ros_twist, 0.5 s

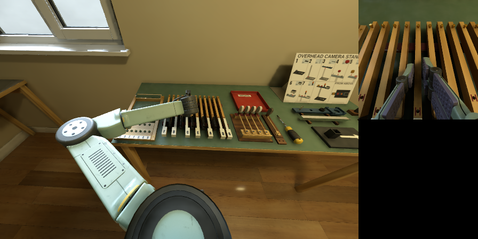R 776 -60 41, 72 -5 -69, -7 -100 0, 16. Camera 236 -2 518, 69 -1 -73, -2 -100 0

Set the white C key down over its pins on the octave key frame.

twist: {linear: {x: 0.000, y: 0.000, z: -0.002}, angular: {x: 0.00, y: 0.00, z: 0.00}}
gripper: {position: 0.007}
